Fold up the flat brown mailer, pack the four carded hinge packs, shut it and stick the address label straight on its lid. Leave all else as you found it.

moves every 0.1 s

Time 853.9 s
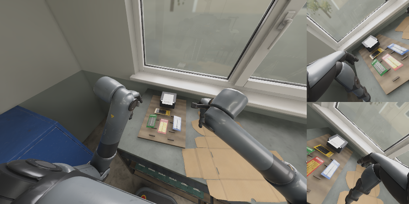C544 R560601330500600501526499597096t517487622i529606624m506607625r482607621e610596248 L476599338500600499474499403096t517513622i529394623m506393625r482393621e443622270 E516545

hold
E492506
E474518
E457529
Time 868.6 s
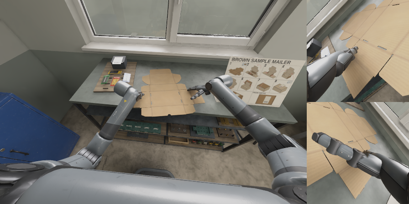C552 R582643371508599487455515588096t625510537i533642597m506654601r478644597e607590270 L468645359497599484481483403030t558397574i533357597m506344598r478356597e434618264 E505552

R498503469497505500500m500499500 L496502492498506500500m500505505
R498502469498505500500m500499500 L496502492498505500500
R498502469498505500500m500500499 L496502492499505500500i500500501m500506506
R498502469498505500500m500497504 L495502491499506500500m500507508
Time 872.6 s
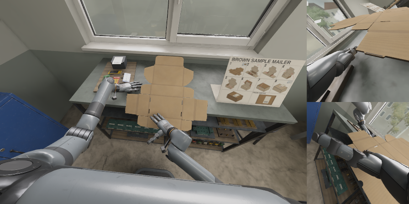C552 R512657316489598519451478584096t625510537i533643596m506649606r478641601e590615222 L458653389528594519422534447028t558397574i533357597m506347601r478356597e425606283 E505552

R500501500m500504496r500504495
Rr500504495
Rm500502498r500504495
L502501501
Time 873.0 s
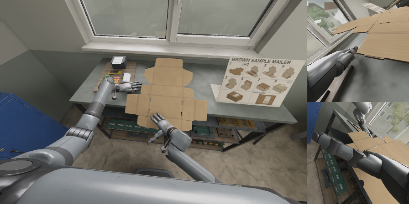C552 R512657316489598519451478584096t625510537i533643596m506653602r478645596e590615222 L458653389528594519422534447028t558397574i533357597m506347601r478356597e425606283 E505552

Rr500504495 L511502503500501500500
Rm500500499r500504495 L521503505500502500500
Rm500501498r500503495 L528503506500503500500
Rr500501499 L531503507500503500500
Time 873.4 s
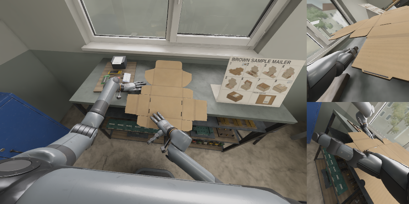C552 R511657316489598519451478584096t625510537i533643596m506654600r478648592e590615222 L467654391529594518421534449028t558397574i533357597m506347601r478356597e428605286 E505552

Rm500499500r500500501 L532502507500503500500
Rm500498502 L531502507501503500500
Rm500497505r500498502 L531502507501503500500
Rm500496506r500500499 L530502507500503500500
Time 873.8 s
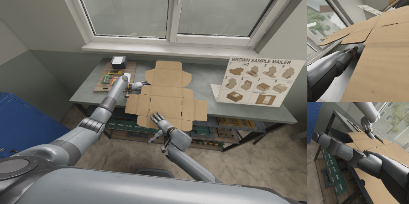C552 R512657316489598519451478584096t625510537i533643596m506654600r478647594e590615222 L479655394530594517419534453028t558397574i533357597m506347601r478356597e436603291 E505552

Rr500503496 L531502507500503500500
R500500501m500496504 L530502507500502500500
R500493503m500497502 L521501505
R501485506m500499500r500499500 L511500502500501500500
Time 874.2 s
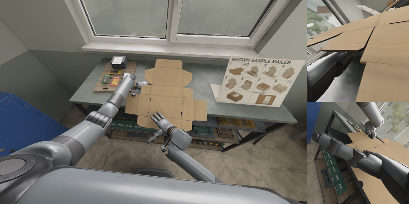C552 R511655317489598519451479584096t625510537i533643596m506649605r477650590e590615222 L492656397530594515417534455028t558397574i533357597m506347601r478356597e443598297 E505552

R501481511m500502497r500498503 L504500501
R502482517m500506493r500496505
R503487525500500500500m500504495r500496505e504499527
R504491531m500502499
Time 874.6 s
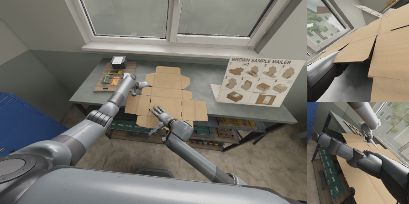C552 R512649324489598519451479584096t625510537i533643596m506654599r478646595e592615230 L492656397531594515417534456028t558397574i533357597m506347601r478356597e444598297 E505552

R504495534m500499502
R503496532
R503502524
R502508514
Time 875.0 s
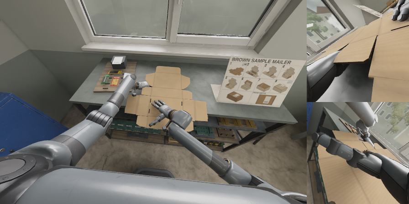C552 R514648337490598518451479584096t625510537i533643596m506653601r478644597e591615241 L492656397531594515417534456028t558397574i533357597m506347601r478356597e444598297 E505552

R501514506
R501517502m500499501
R501521501m500497503
R501522501m500495505r500498503
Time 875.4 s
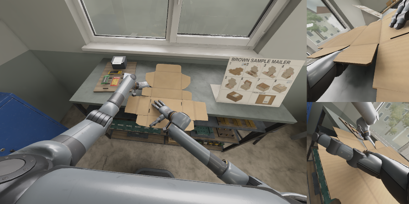C552 R514653340488597522451475583096t625510537i533644595m506657597r478647594e590615241 L492656397531594515417534456028t558397574i533357597m506347601r478356597e444598298 E505552

R501518500m500491510r501495506
R501514500i500498503r501493509
Ri499495506m500491510r501490511
Ri499494507
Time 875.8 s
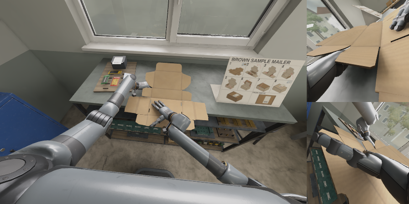C552 R514654340487596524451473583096t625510537i534644595m506655598r478646596e589616240 L492656397531594516417535456028t558397574i533357597m506347601r478356597e444598298 E505552

Ri499492509m500493509r501495506
Rm500495506
Ri499493508m500496506r500497503 L500497500500501501500
R501514498m500494508r500502497 L500485497499509502500t499499500
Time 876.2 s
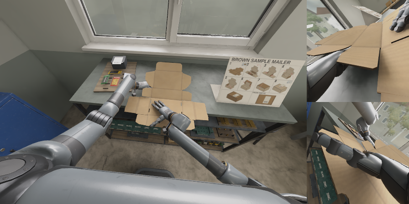C552 R514654340487596524451472583096t625510537i533643596m506655599r478645597e589616240 L492656397531594516417535457028t558397574i533357597m506347601r478356597e444598298 E505552

R501516498i499495506m500493509r500504495 L500474492498517504500
Ri500497503m500494507r500503495 L500469486498522506500
Ri500499501m500497504r500501498 L499474480498524508500t497499500
Ri500502498m500501500r500498502 L499483474498526508500t496498500
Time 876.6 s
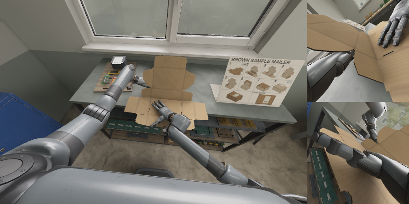C552 R514655340486596524452472583096t625510537i534646593m506657596r478648592e589616239 L492644389525597504404525488027t556396574i533357597m506347601r478356597e441593302 E505552

Ri500500499m500503497r500497504 L501491470498526507500
Rm500502497r501495507 L501502469499521505500t501500500
Ri500500499m500500499 L499513471499513503500t504501500
Ri500502498m500495507r501493509 L498521474499507499500t504502500
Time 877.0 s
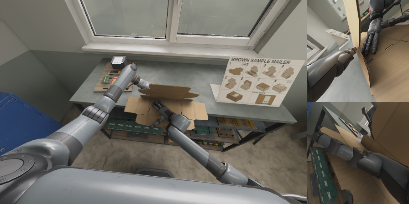C552 R514656340487596524451473583096t625510537i534647590m506660592r478649591e589616240 L492645376520598497403520513026t553395574i533357597m506347601r478356597e440594301 E505552

Ri500503496m500491512r501490511 L499522480499502496500t505502500
Rm500490512 L499516489499500496500t506502500
Ri500498502m500490512r501490511 Lt510504500
Ri500497505m500490512r501490511 L500508499t513504500i500499499
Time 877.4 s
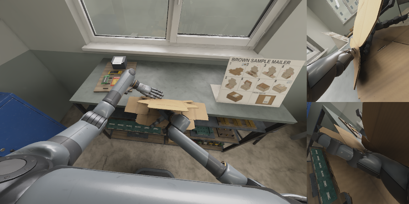C552 R514655340488596524452473583096t625510537i534648590m506657596r478646594e589616240 L493648372525597495404526513026t549394574i533357597m506347601r478356597e438598297 E505552

Ri500497505m500490512r501491510 Lt512504500
R501512498i500500501r501492509 L499505501501500502500t515505500i500500499
Rm500490512 L499495512502498505500i500499499
Rr501493508 L498486526503495508500t516506500i500500499
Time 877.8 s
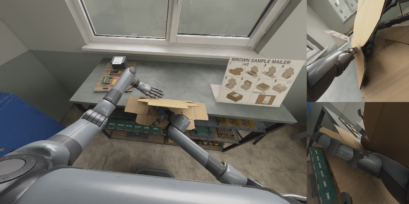C552 R514655340487596525451472583096t625510537i534646592m506657597r478646595e589616240 L493647374523597495403524511027t555396574i533357596m506347601r478356597e439597298 E505552

Ri500502497r501494508 L495488538503488506500t514506500i500501500
Ri500503495 L491497542501482502500i500501501
Ri500503495r501492509 L480507536501480499500
R501510498i500501498r501495506 L468512528501480498500t498499500
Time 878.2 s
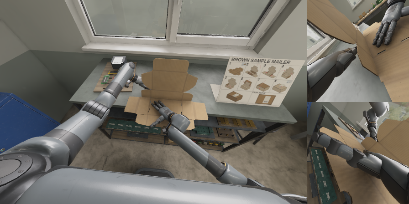C552 R513655340487596525451472583096t625510537i534647590m506657597r478646595e588616240 L486645390519598501403519487033t568401574i533357596m506347601r478356597e441589304 E505552

R503503495i500499501r500498502 L454511517501482498500t493497500
R505493492i500499502 L445505507501485499500t491496500
R507485490m500491510r500499501 L443498496501487500500t493497500
R507480490m500494507r500498502 L447492486501488500500t496498500
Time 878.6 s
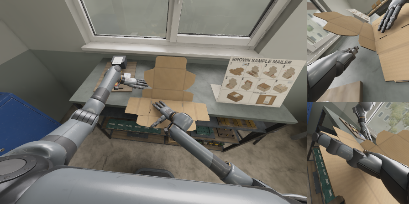C552 R516650336489597520451477584096t625510537i534646593m506649606r478645597e592615239 L464646390519598506408520466029t559397574i533357596m506347601r478356597e430595297 E505552

R507478490i500499501m500499501r500499501 L451488477500488500500
R506478492i500498502m500503497 L456486474500489500500
R504487495i500498503m500504496 L472491482500493500500
R501496499i500498502m500503496r500501499 L491497493t501500500
